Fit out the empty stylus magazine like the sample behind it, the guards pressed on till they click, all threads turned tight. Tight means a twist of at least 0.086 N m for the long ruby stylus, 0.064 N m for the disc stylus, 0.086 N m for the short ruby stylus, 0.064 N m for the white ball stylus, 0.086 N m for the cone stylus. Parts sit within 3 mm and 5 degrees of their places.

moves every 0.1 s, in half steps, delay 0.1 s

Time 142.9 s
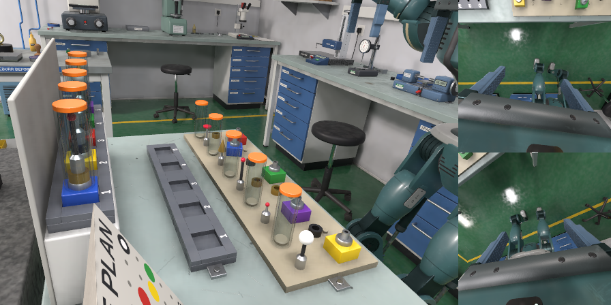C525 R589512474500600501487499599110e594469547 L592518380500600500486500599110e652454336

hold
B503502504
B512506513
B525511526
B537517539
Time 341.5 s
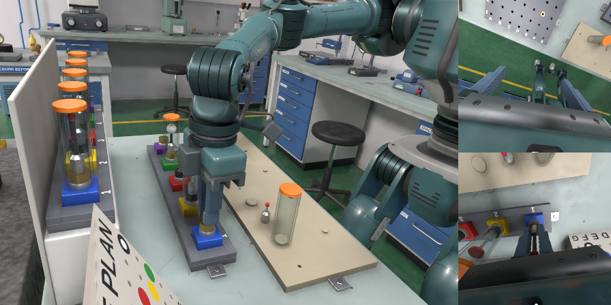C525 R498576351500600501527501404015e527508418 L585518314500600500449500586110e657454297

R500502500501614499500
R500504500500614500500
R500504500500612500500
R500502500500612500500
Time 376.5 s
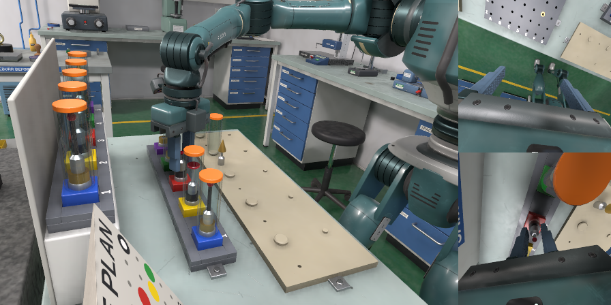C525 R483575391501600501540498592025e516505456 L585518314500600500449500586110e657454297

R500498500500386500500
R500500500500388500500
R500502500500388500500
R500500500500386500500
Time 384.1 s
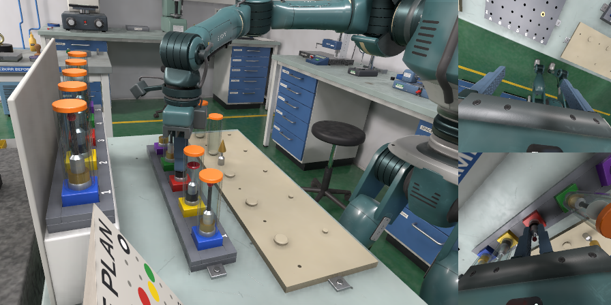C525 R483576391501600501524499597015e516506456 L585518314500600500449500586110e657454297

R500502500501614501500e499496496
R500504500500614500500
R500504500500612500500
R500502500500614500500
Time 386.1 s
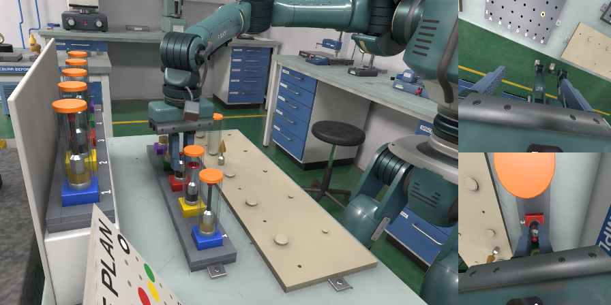C525 R483576391501600501405501468015e516503455 L585517314500600500449500586110e657453297

R500502500501606499500
R500502500500566500500
R500502500500526500500
hold
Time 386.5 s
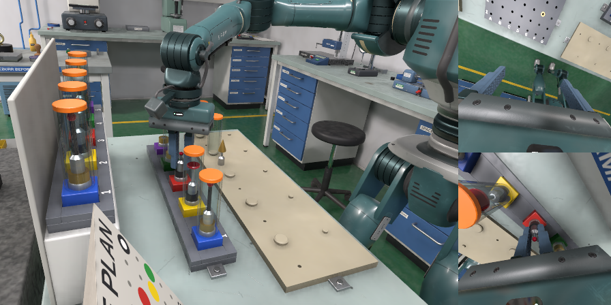C525 R483576391501600501402501518015e516503455 L585518314500600500449500586110e657453297

hold
R500502500500456500510
R500502500500414500500
R500502500500396500500
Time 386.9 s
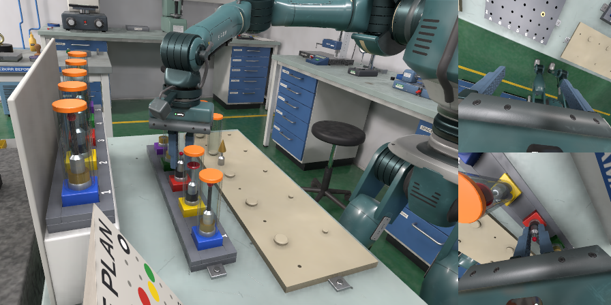C525 R483576391501600501401501488025e516504455 L585518314500600500449500586110e657453297

R500498500500396500500
R500498500499396499500
R500500500499398499500
R500500500500398500500
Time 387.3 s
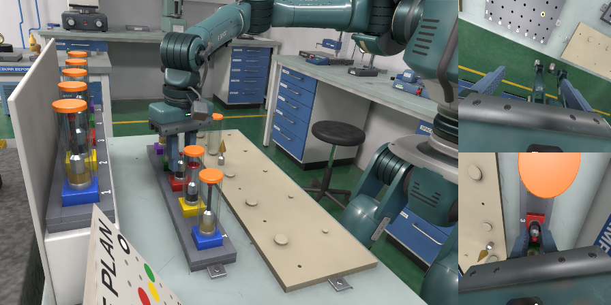C525 R483576391501600501436502423025e516504455 L585518314500600500449500586110e657453297

R500500500500396500500
R500500500500398500500
R500500500500398500500
R500498500500398500500
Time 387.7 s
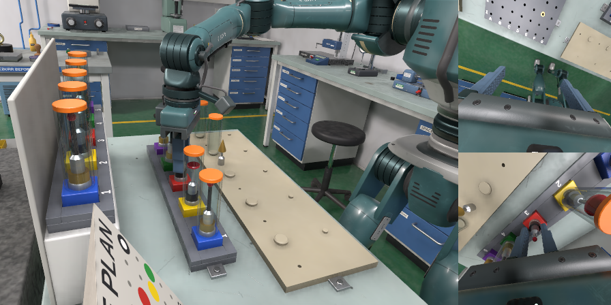C525 R483576391501600502506502400025e516505455 L585518314500600500449500586110e657453297

R500500500499396499500
R500500500499396499500e499496499
R500500500500396500500
R499498499499396501500
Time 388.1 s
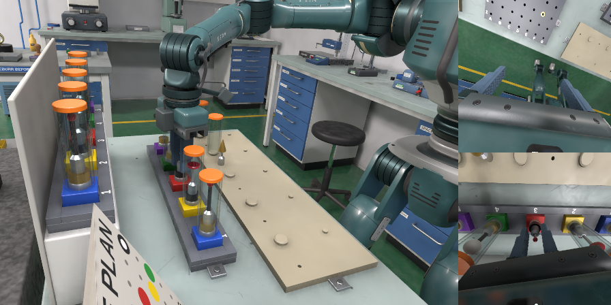C525 R483576391501600502573500431025e516504455 L585518314500600500449500586110e657454297

R500498500499396499500
R500500500499398499500
R500500500500398500500
R500500500500396500500
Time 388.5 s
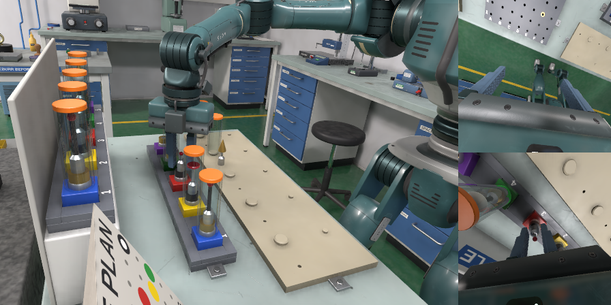C525 R483576391501600501600499500025e516505456 L585517314500600500449500586110e657454297

R500500500500396500500
R500500500499398499500
R500500500499406499484
R500500500500442500500
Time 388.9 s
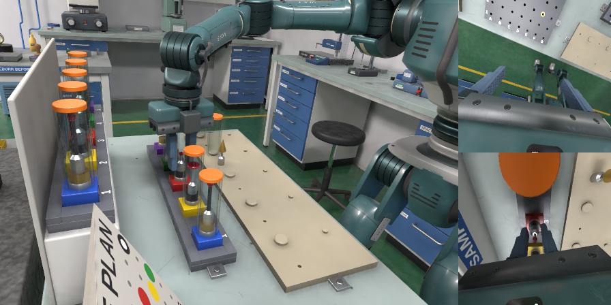C525 R483576391501600501574498567020e516506456 L585518314500600500449500586110e657454297

R500500500500490500500
R500502500500546500500e499494496
R500502500500588500500
R500502500501608501500
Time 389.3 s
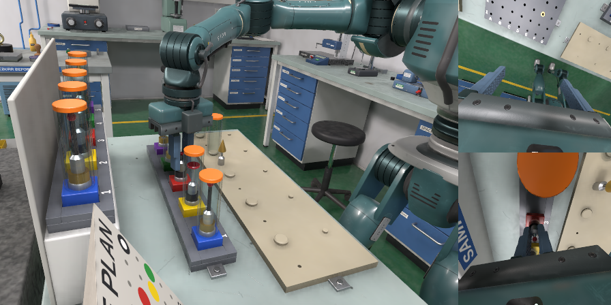C525 R483576391501600501588499548015e516505456 L585517314500600500449500586110e657454297

R500502500500610500500
R500504500500610500500
R500504500501610499500
R500504500503610500500
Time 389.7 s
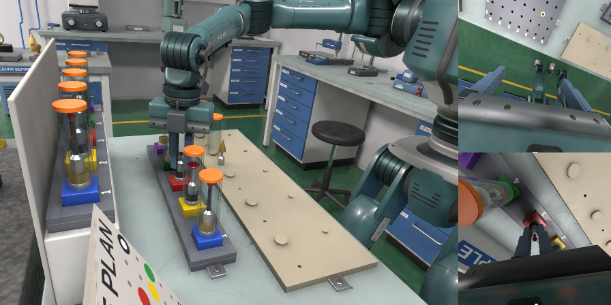C525 R483576391501600501595499470015e516505456 L585518314500600500449500586110e657454297

R500504500503610500500
R500504500501612501500
R499504501500610500500e500492500
R499504501500610500500
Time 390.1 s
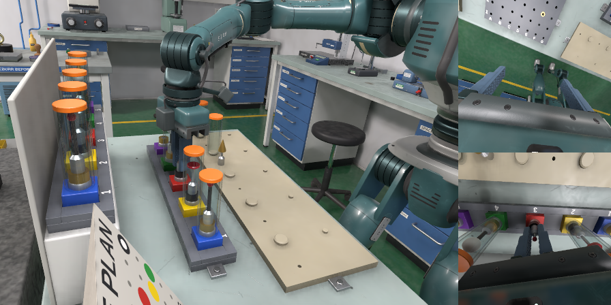C525 R483576391501600501544500410015e516504456 L585517314500600500449500586110e657454297

R499504501501612499500
R499504501503612500500
R500504500501610501500
R501504501501610501500
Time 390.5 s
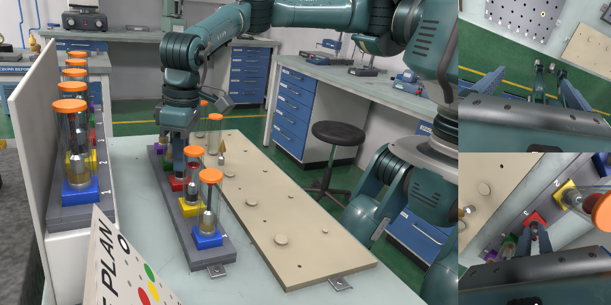C525 R483576391501600501466501406015e516504455 L585518314500600500449500586110e657454297

R500502500500612500500
R499502501501612499500
R499502501500606500500
R500502500500568500500
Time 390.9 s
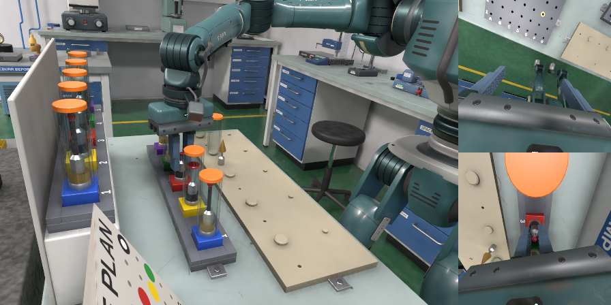C525 R483576391501600501409501458015e516504455 L585518314500600500449500586110e657454297

hold
hold
hold
R500502500500500500514
hold
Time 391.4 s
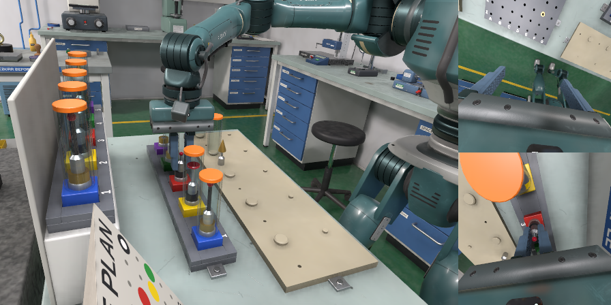C525 R483576391501600501405501468015e516504455 L585518314500600500449500586110e657454297

hold
hold
hold
hold
R500476500
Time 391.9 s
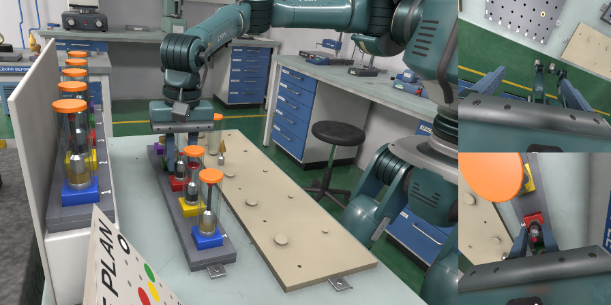C525 R483576391501600501405501468029e516504455 L585518314500600500449500586110e657454297

R500450500500500500511
R501434504500492500500
R507438510500478500500
R514460520500454500500
